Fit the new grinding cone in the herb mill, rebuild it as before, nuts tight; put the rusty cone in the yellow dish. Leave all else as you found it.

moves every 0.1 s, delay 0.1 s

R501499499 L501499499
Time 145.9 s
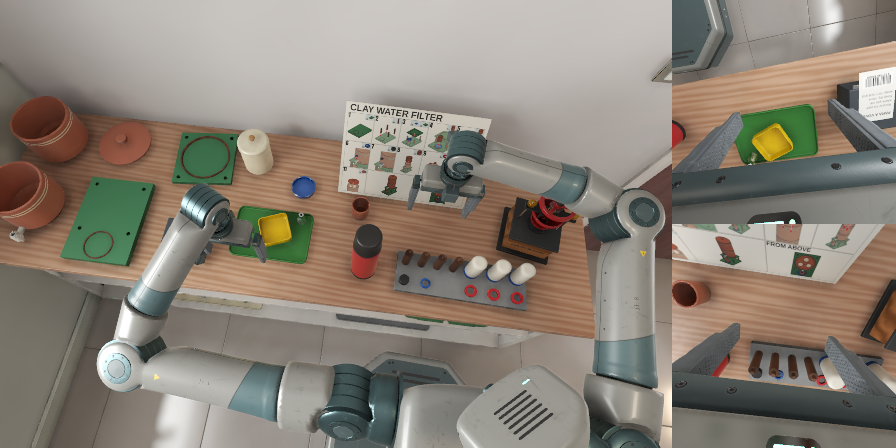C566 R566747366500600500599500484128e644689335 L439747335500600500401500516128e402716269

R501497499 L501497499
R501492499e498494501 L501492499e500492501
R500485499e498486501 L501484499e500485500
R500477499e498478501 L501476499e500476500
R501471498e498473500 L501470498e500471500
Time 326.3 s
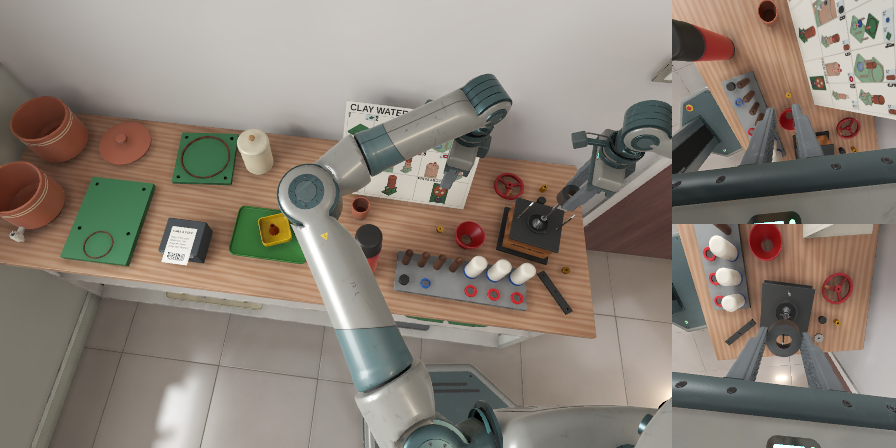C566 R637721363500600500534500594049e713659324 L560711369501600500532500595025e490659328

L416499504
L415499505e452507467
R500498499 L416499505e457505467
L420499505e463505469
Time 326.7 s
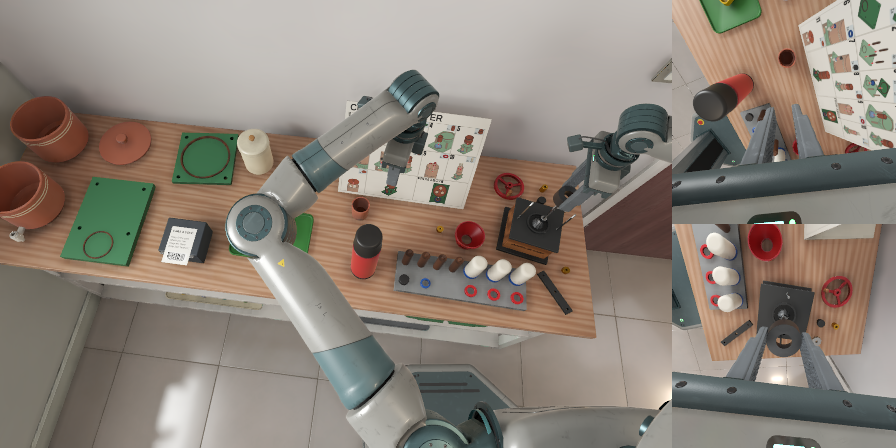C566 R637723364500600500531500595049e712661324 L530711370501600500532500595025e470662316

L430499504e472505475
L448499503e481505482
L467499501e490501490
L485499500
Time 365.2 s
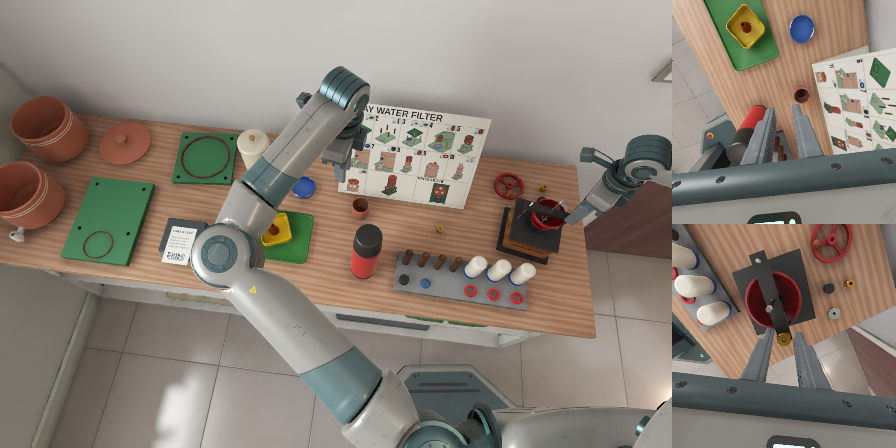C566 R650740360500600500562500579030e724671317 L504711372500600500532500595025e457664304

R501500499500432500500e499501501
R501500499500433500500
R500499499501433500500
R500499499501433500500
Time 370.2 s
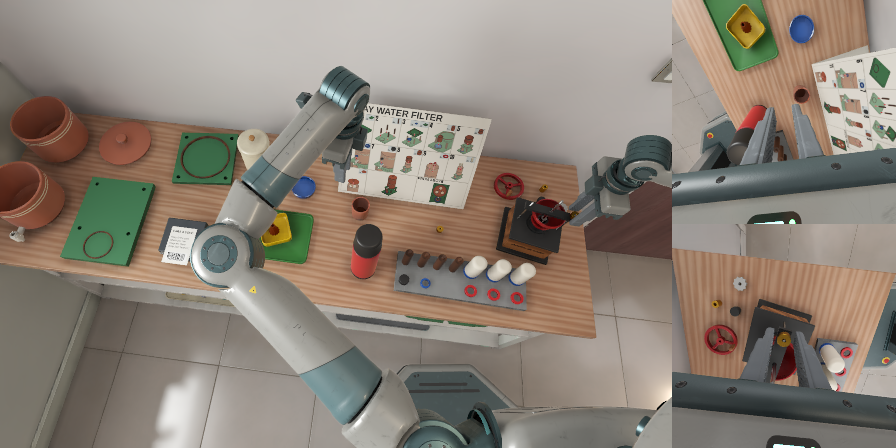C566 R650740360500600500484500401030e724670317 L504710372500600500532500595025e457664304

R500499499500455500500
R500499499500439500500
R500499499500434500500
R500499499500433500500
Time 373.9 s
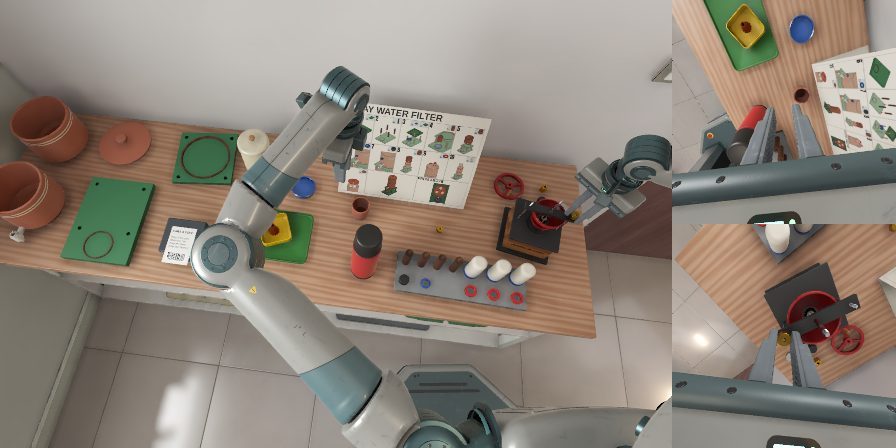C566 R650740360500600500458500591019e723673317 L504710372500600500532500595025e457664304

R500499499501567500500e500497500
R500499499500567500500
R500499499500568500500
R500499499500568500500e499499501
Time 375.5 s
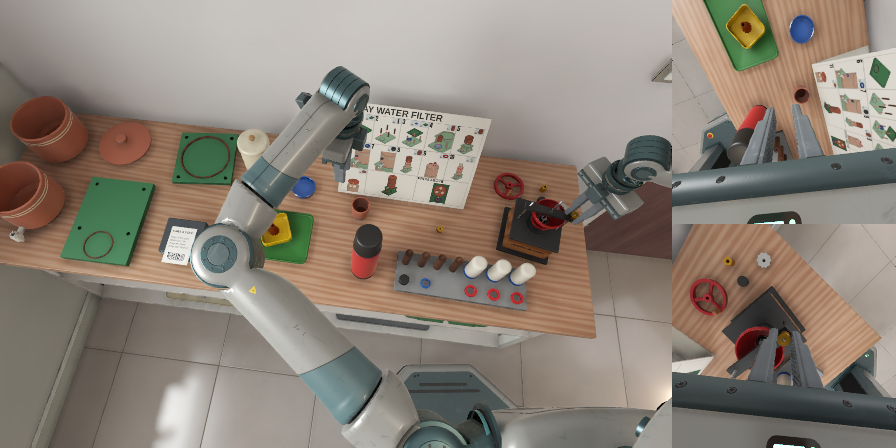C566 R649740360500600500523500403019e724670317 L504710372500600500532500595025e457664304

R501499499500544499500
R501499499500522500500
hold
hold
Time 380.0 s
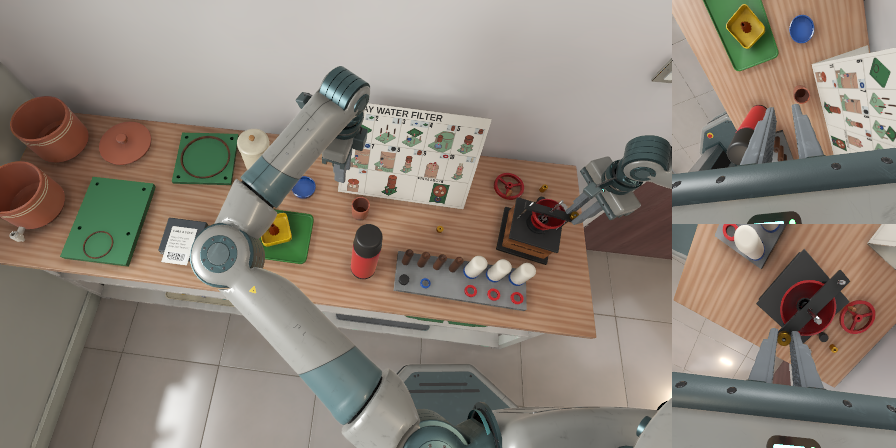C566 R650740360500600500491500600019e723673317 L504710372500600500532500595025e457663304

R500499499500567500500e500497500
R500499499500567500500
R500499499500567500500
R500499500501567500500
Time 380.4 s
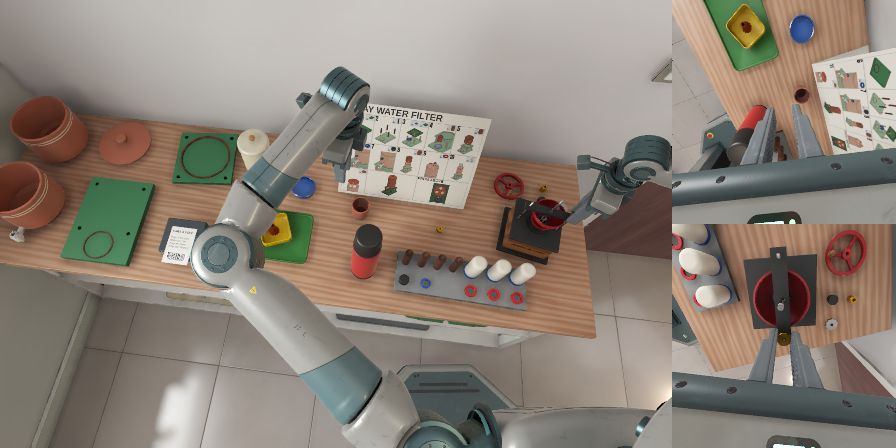C566 R650740359500600500568500574019e723672317 L504711372500600500532500595025e457664304

R500499500501566500500e499499501
R500499500501566500500
R500499500501567500500e500496500
R501499500500567500500
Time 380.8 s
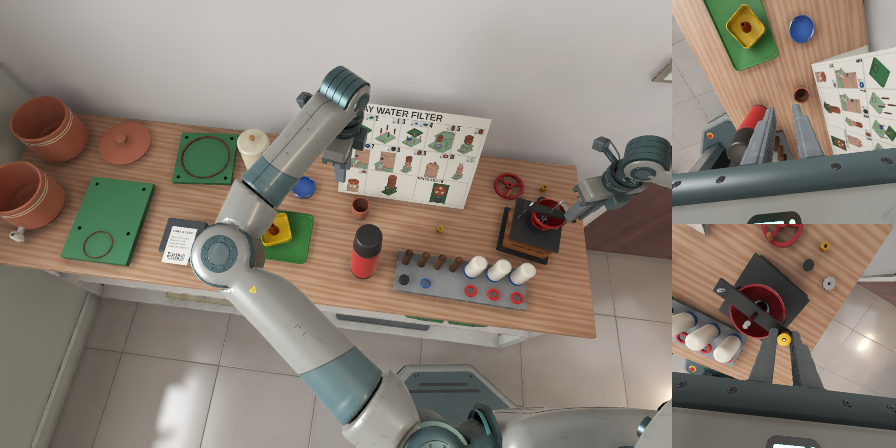C566 R650740359500600500600500500019e724671317 L504710372500600500532500595025e457663304

R501499500500567500500
R501499500500567500500
R501499500500567500500e497497502
R501499500500567499500
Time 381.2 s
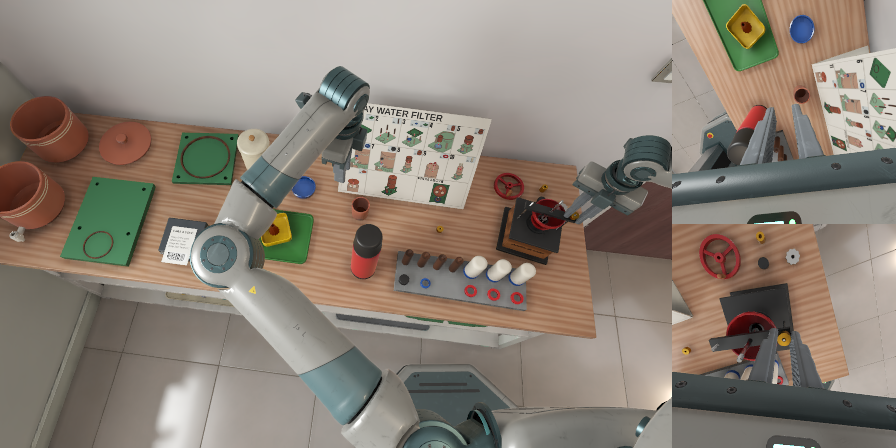C566 R649740359500600500568500426019e724671317 L504710372500600500532500595025e457664304

R501499500500567499500
R501499500500567499500
R501499499500554500500e497498502
R501499499500532500500
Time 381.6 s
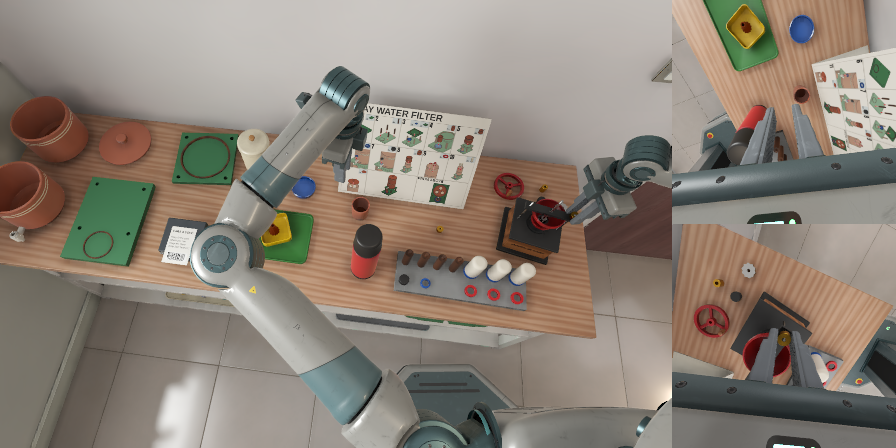C566 R649740360500600500495500400019e723670317 L504711372500600500532500595025e457663304

R501499499500513500500
hold
hold
hold
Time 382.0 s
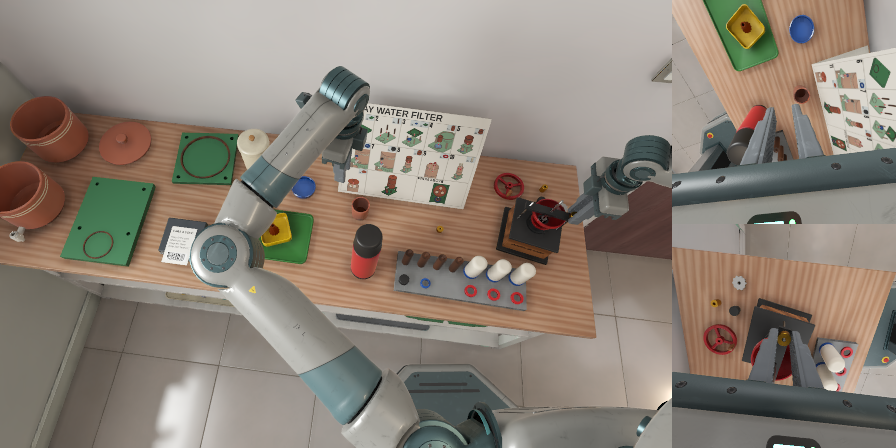C566 R649740360500600500483500401019e723669317 L504711372500600500532500595025e457663304

R501499499500500500511
hold
hold
hold
R500495499
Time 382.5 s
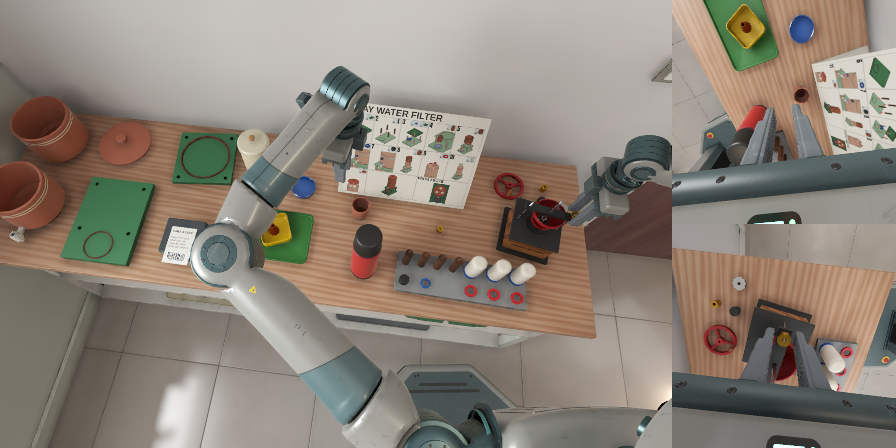C566 R650740360500600500483500401030e724669317 L504710372500600500532500595025e457663304

R500487499
R500473499
R500456499
R491450500500490500500
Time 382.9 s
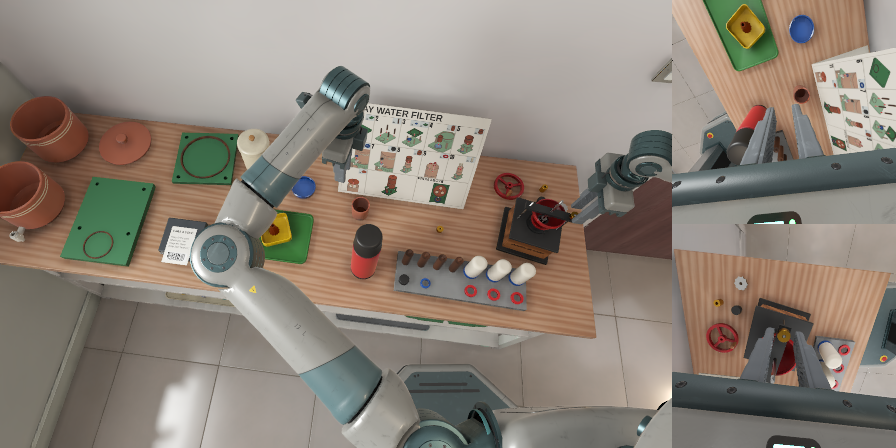C566 R650735360500600500483500401030e723667317 L504711372500600500532500595025e457663304

R475457502500473500500
R458472504500457500503e464486524
R446486505500447500500e456493529
R441495506500443500500e450498531
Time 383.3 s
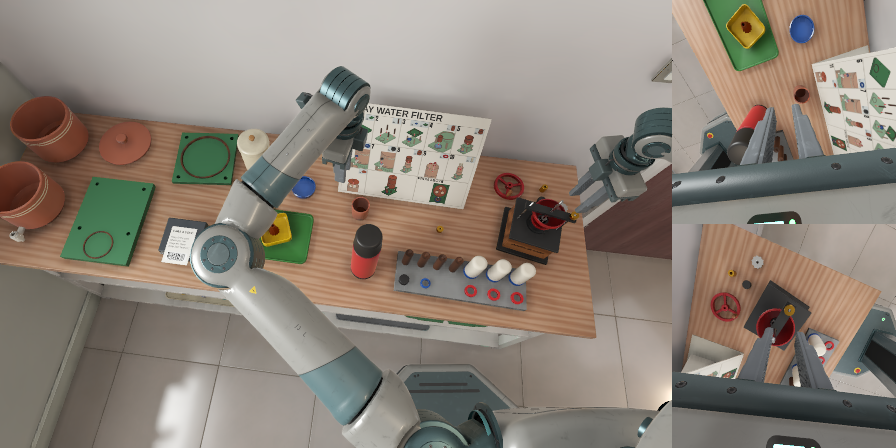C566 R640721361500600500519500402033e717660321 L504710372500600500532500595025e457663304

R439499506500441500500e448503530
R439499506500441500500e445503528
R438499505501440500500e445506525
R438499505501441501500e444505522
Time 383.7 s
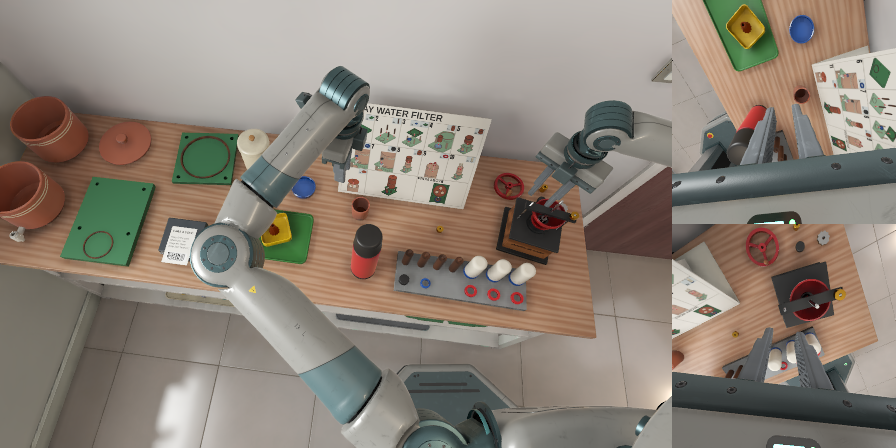C566 R618720363500600499579499439033e699660331 L504711372500600500532500595025e457664304

R439501506500441501500e443505519
R440505506500441501500
R442512506500440500500
R447523505501440501500
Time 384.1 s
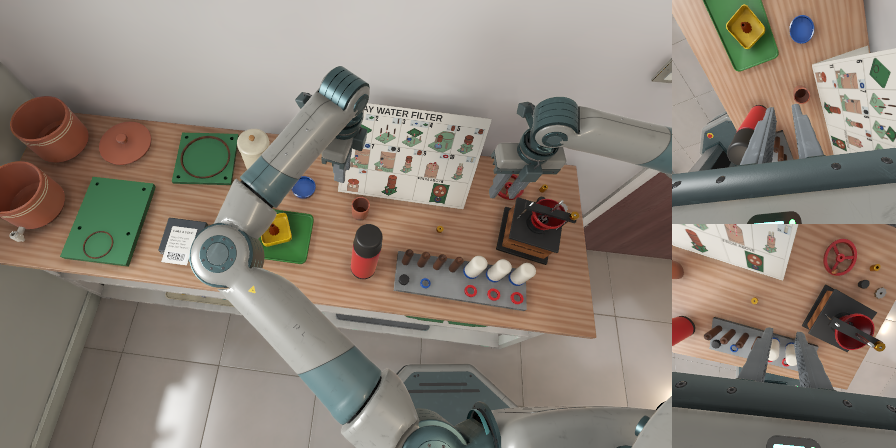C566 R593722366501600499598500518033e673662339 L504711372500600500532500595025e457664304

R455535504501441501500
R465546503501441501500e465531506
R475553502501441501500e473532504
R484557501501442501500e482534502 Le502501502
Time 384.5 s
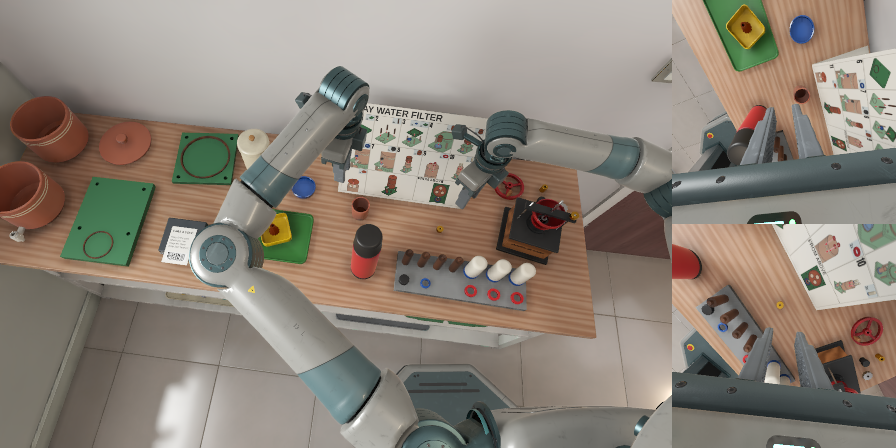C566 R578737367500600499561500579033e659672342 L504711372500600500532500595025e457663304

R491560500501443501500e488537501
R496561499500455501500e494537499
R499563499500473500500
R501556499
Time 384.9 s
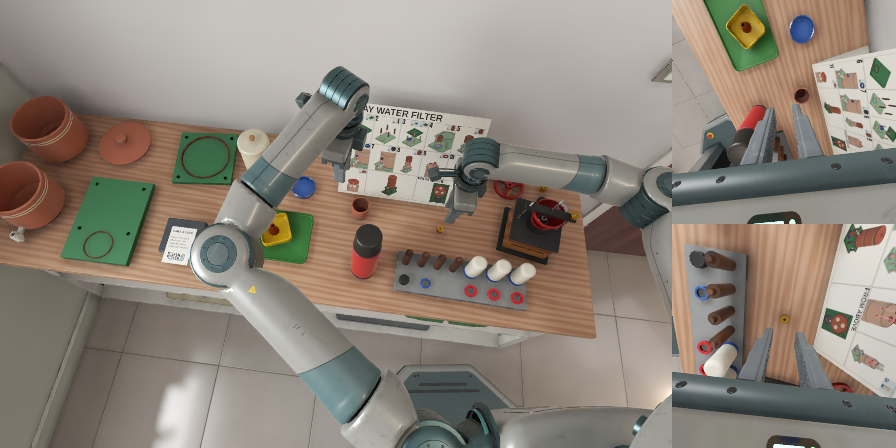C566 R576759367500600499508501600033e657685341 L504710372500600500532500595025e457663304

R501543499
R501525499
R501511499
hold
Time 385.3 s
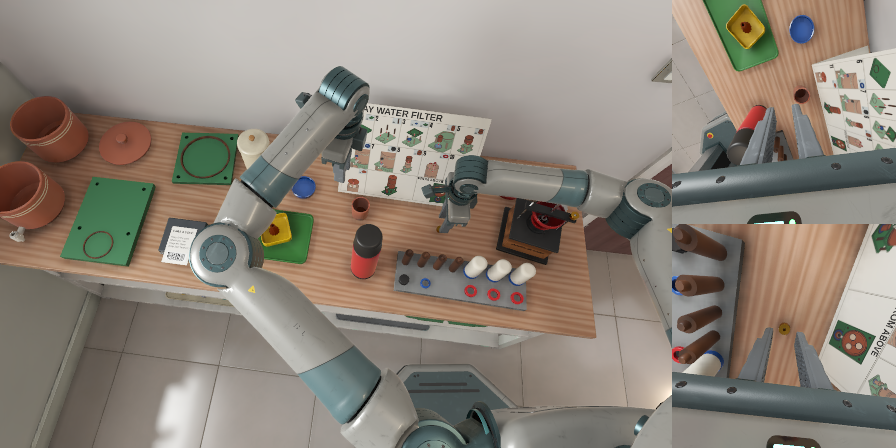C566 R576771367501600499506501600033e656692341 L504711372500600500532500595025e457663304

hold
hold
R500505499
R500512499
R500521499
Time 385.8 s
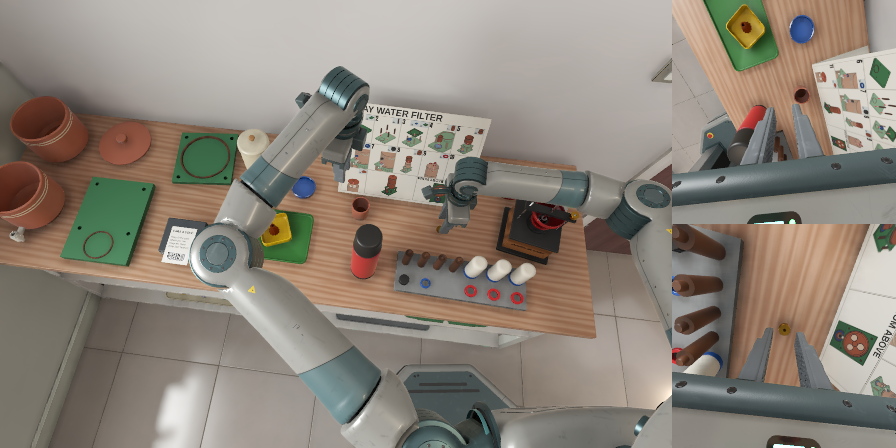C566 R576773367501600500506500600033e656694340 L504711372500600500532500595025e457663304

R500525499
R501522500
R501515500
R501507499
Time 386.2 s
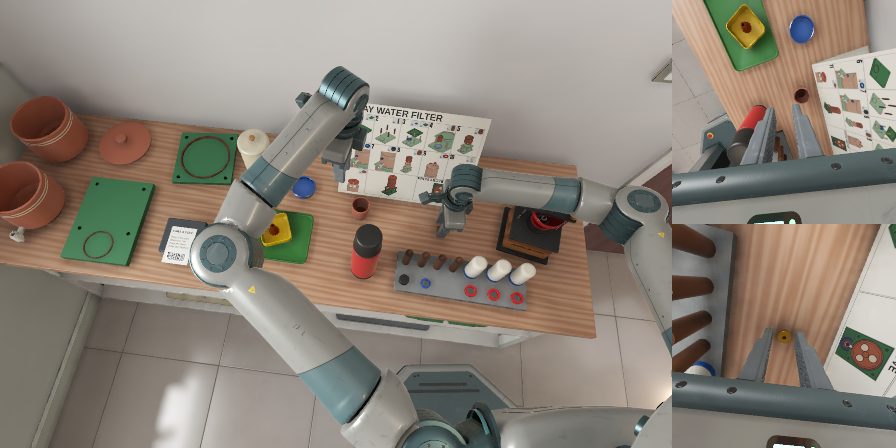C566 R576781367501600499506501600033e655699340 L504711372500600500532500595025e457663304

hold
hold
hold
R501499499501500501467
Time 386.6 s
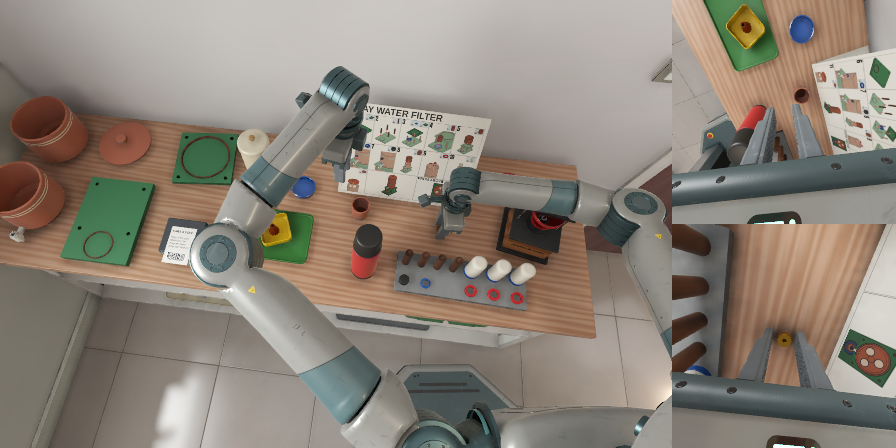C566 R576782367501600500506500600033e655699339 L504711372500600500532500595025e457663304

hold
R501499499500500500500
hold
hold
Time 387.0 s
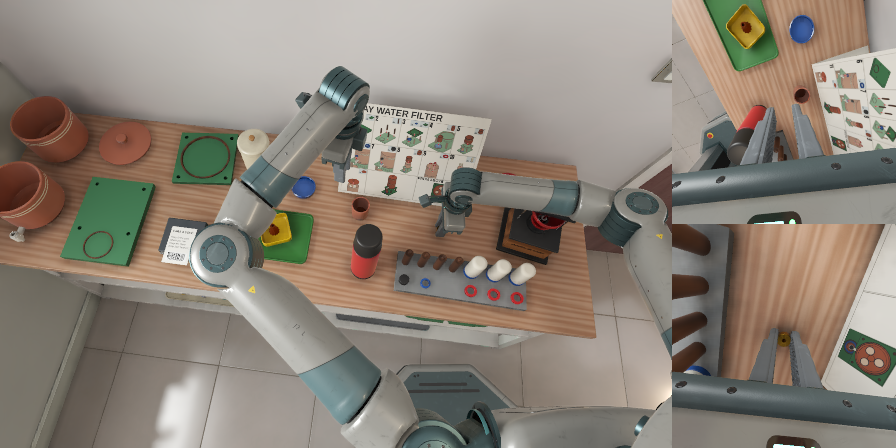C566 R576783367500600500506500600018e655699339 L504711372500600500532500595025e457663304

hold
R501490499
R501479500e499486503
R500458500
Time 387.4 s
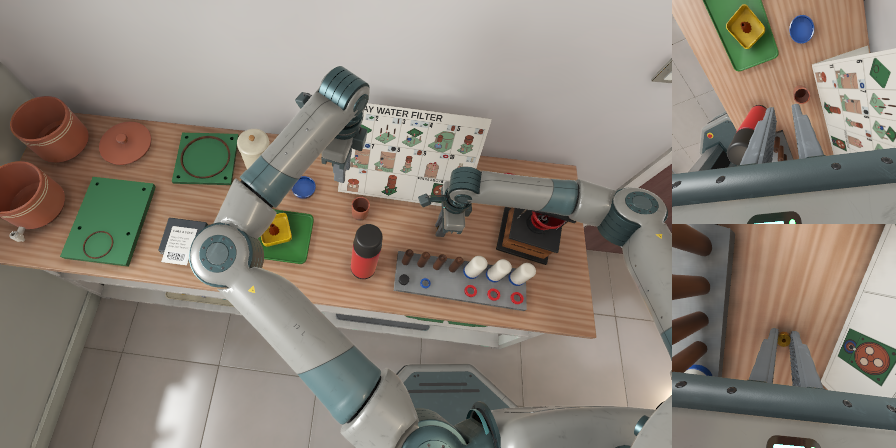C566 R576780367500600500506500600018e655697340 L504711372500600500532500595025e457663304

R500442499
R501431499500497500500
R502430498500490500500
R505435499500473500500e505462502
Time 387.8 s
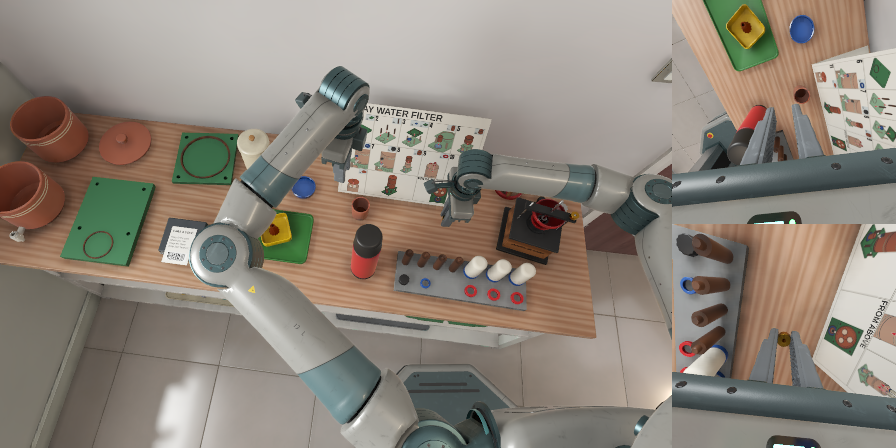C566 R576758367500600500502500600018e657685341 L504711372500600500532500595025e457663304

R510442499499455500500e507465501 Le502499502
R519449499499443500500e516469499
R529456499500439500500
R539465499500438500500
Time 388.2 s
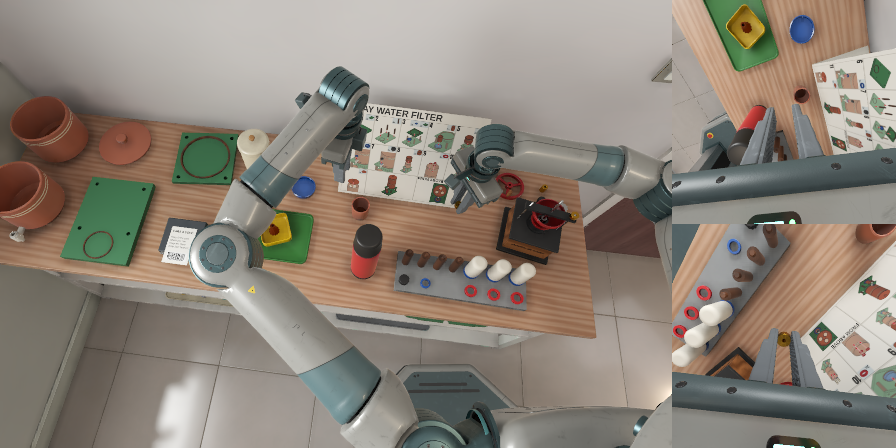C566 R581739367500600500443500582018e663673341 L504711372500600500532500595025e457664304

R546474499500438500500
R551484499500438500500e544497493
R553491499500438500500e546500491
R554496499499438499500e545500489
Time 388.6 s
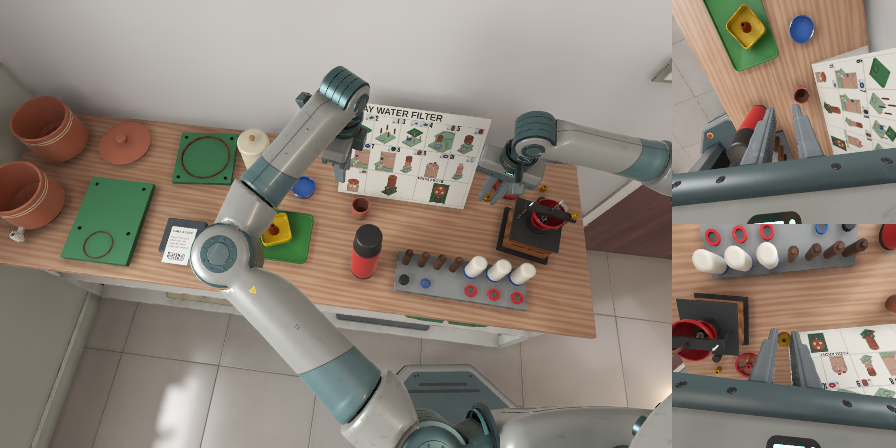C566 R598732368499600500402499520018e679670339 L504710372500600500532500595025e457663304

R554499499499438499500e545504487
R554501499500438500500e545504485
R552502499500440500500e541507485
R542507499500450500500e532508487
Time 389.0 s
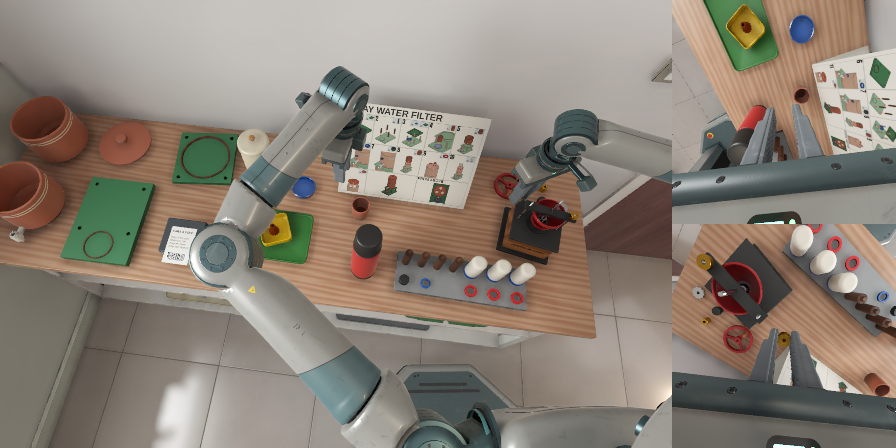C566 R615732368500600500411500454018e691671335 L504711372500600500532500595025e457663304

R529510499500463500500
R515509499500479499500
hold
hold
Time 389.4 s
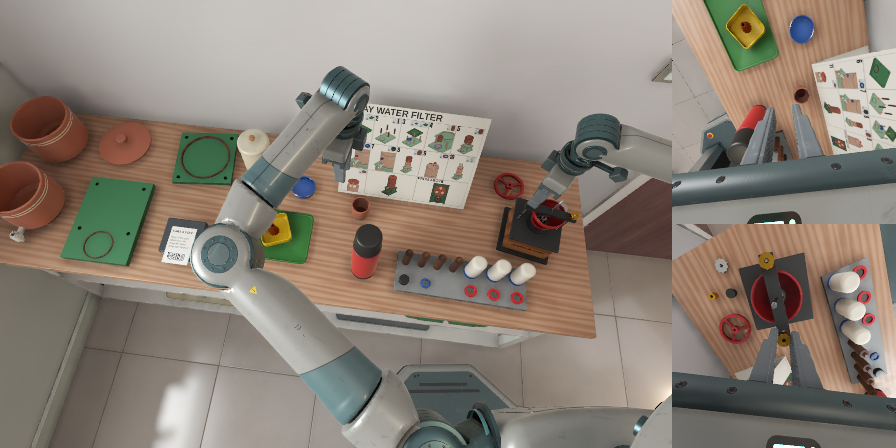C566 R625735368500600500438500421018e702674331 L504710372500600500532500595025e457663304

hold
hold
R500501499
R500503499
R500505499
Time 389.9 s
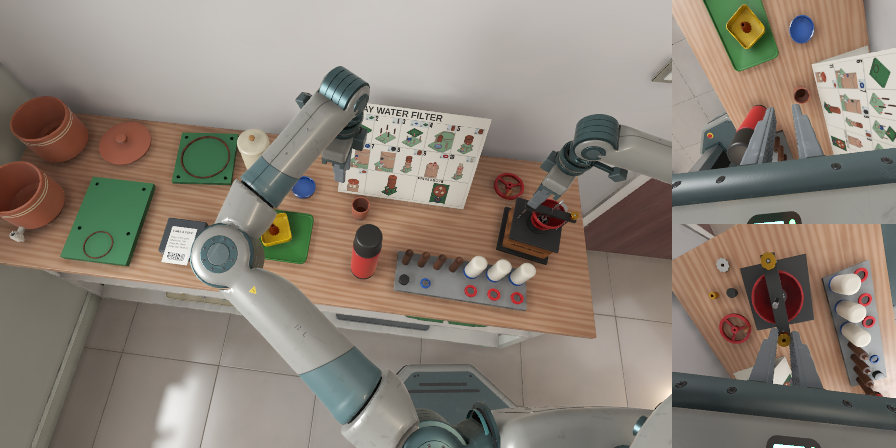C566 R625735368501600500438500421018e701674331 L504711372500600500532500595025e457663304

R501505499
hold
hold
hold
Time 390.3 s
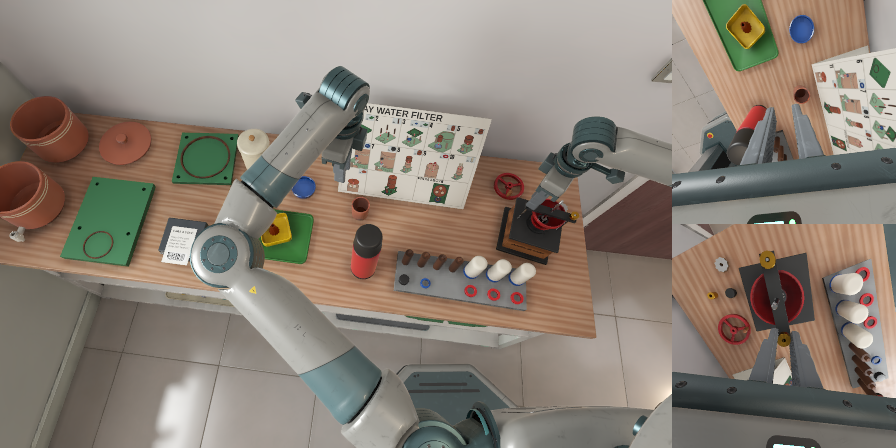C566 R625737368501600500438500421018e701675331 L504711372500600500532500595025e457663304

R500502499
R500505499
R500507499
R501507499
hold
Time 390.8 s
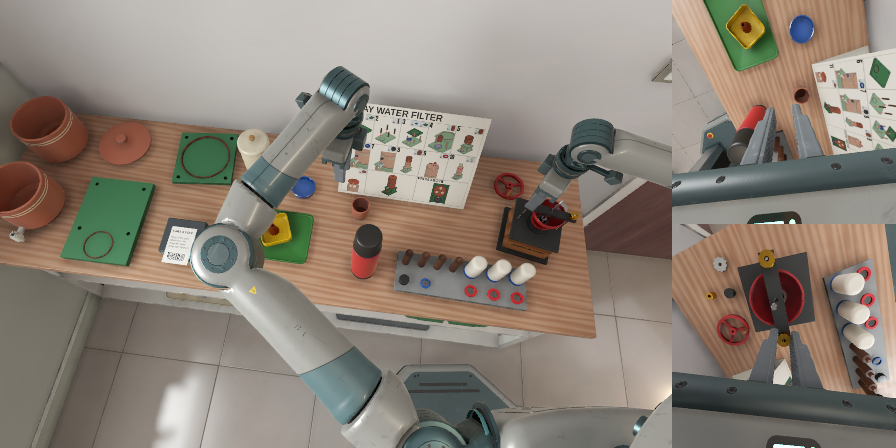C566 R625739368501600500438500421018e701676331 L504711372500600500532500595025e457663304

hold
hold
R500501499500522501500
R500501499500545501500
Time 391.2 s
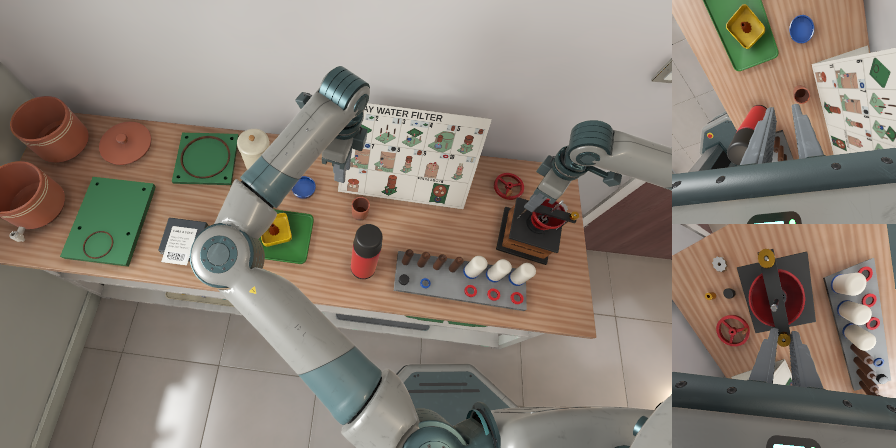C566 R625740368501600500437500422018e702677331 L504711372500600500532500595025e457663304

R500501499500561500500e498502501
R500501499500565500500
R501501499500566500500e500500500
R501501499501566500500
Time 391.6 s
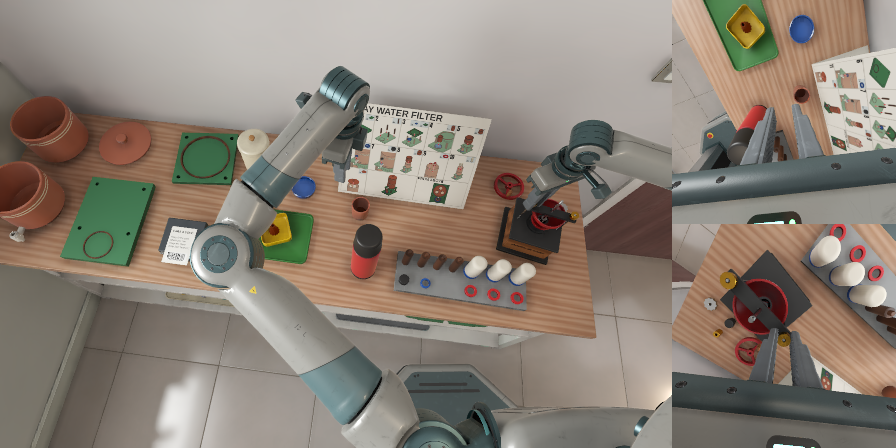C566 R625740368500600500404500473018e701677331 L504710372500600500532500595025e457663304

R501501499500566500500
R501501499500566500500e499500500 Le502502502
R501501499500566500500
R501501499501566500500
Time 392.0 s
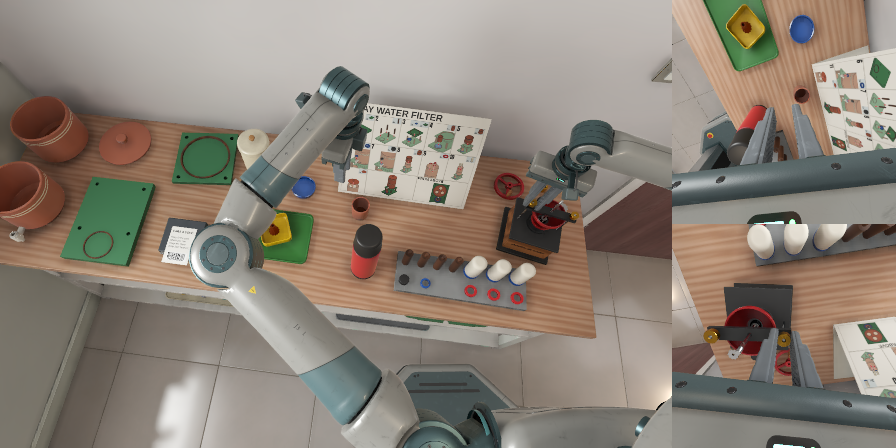C566 R625740368500600500414500551018e702677331 L504711372500600500532500595025e457663304

R501501499500566500500
R501501499500567500500e498500501
R501501499500567500500
R501501499500566500500
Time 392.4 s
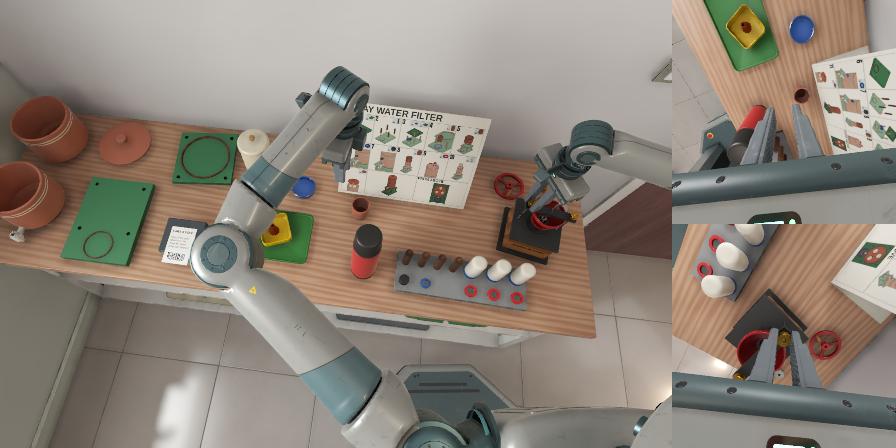C566 R625740368500600500478500598018e702676331 L504710372500600500532500595025e457663304

R501501499500566500500e498500501 Le502502502
R501501499500566500500
R501501499500566500500
R501501499500566500500
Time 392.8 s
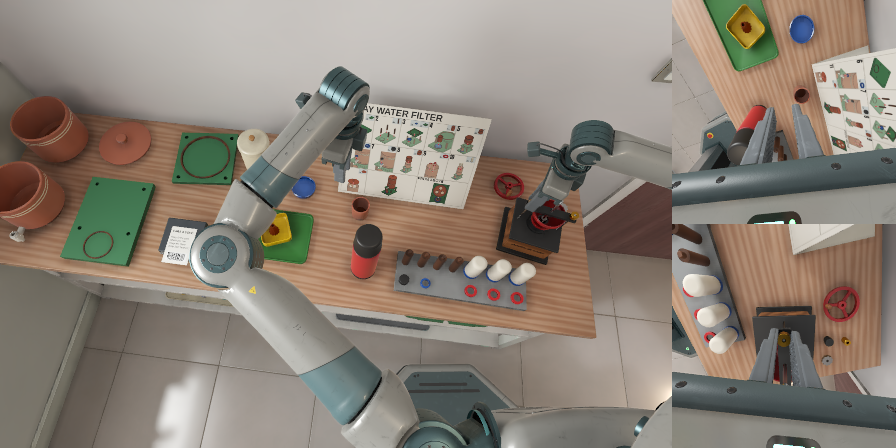C566 R625740368500600500565500576018e702676331 L504711372500600500532500595025e457663304

R501501499500566500500e498500501
R501500499500566500500
R501500499500566500500
R501500499500566500500e498499501 Le502502502
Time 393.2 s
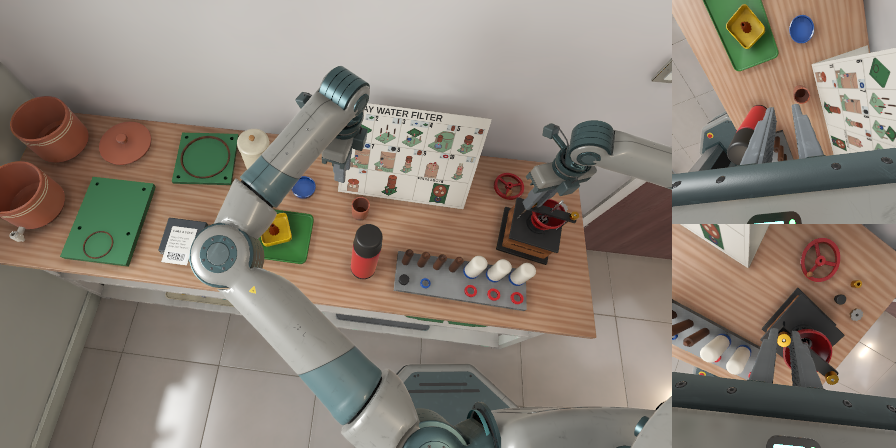C566 R625740368500600500600500505018e702676331 L504710372500600500532500595025e457663304

R501500499500565500500
R501500499500565500500
R501500499500566500500e498500501
R500500499500566500500
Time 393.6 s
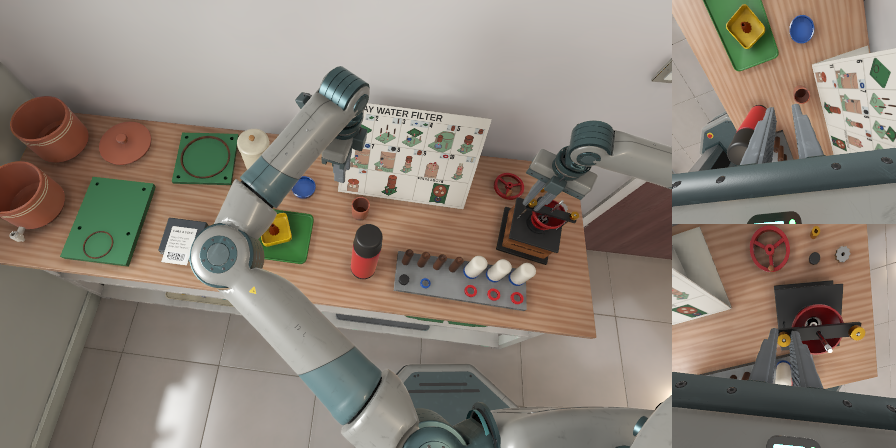C566 R625740368500600500573500431018e702675331 L504710372500600500532500595025e457663304

R500500499500566500500
R500500499500562500500e498500501
R500500499500543500500
hold
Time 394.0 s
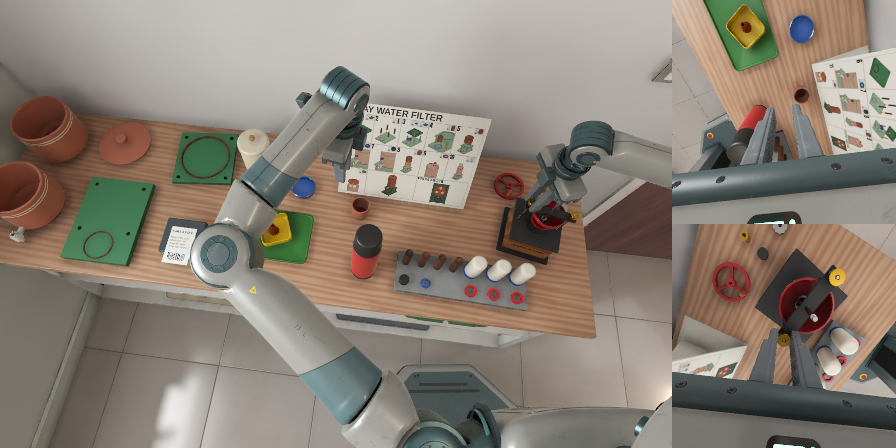C566 R625740368500600500510500401018e702675331 L504710372500600500532500595025e457663304

R500500499500506500500
hold
hold
R501499499500500500500
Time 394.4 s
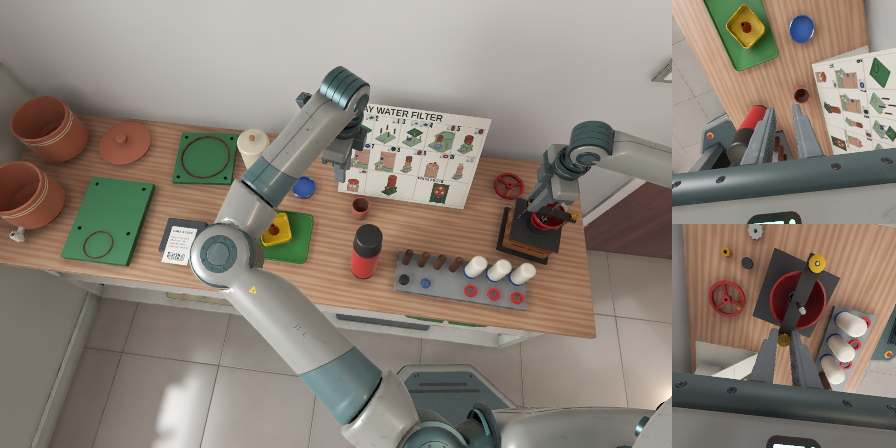C566 R625740368500600500491500400018e702675331 L504711372500600500532500595025e457663304

hold
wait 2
R500499499500500500512
hold
hold
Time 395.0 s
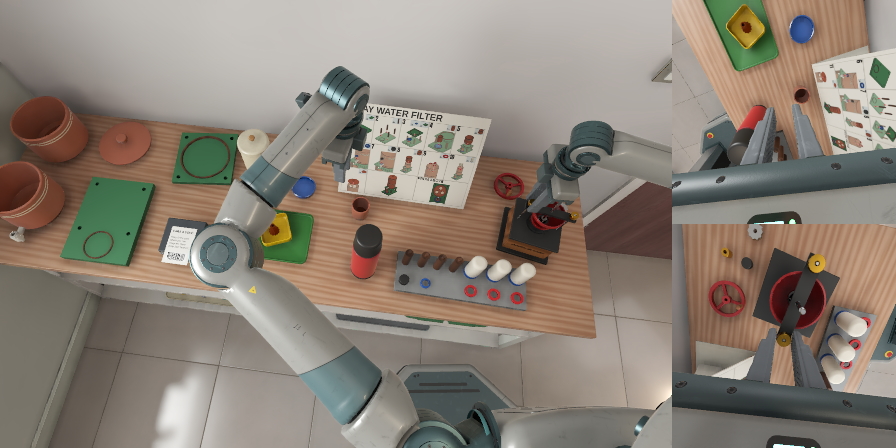C566 R625740368500600500491500400030e702675331 L504711372500600500532500595025e457663304

hold
R501499499500498500500
R501499499500481500500
R501499499500460500500
R501499499500444500500
